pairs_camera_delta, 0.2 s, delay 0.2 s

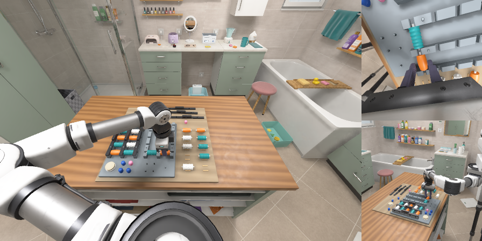R -72 136 611, 0 72 69, 0 -69 72, 31. Base. Camera 589, 0 -71 -70

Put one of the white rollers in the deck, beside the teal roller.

position x=+55 y=+2 z=-43 rotation rx=+0.1 ry=-0.3 rz=-0.4 grip=+5
